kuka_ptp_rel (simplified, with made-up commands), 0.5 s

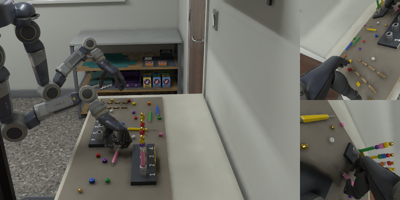R joints -58 16 43 94 -44 -76 11, 489 -173 789, -5 -42 -91, 99 -12 0, 13, tips 17 27 107, 17 67 107, 6 44 74, -10 40 66, -21 39 60. L joints 24 14 12 110 29 -101 -47, 419 322 858, 0 0 -100, -93 37 0, 96, tips 15 12 123, 21 -106 124, 4 -106 125, -13 -107 122, -28 -104 102. Torso joints 558. Base. Camera 631 -1271 1462, -1 92 -39, 100 0 -3

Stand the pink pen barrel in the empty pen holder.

R: PTP_REL {A1 0.03, A2 -1.34, A3 -0.12, A4 -2.82, A5 0.15, A6 2.65, A7 2.81}
R: GRIP(13.6)
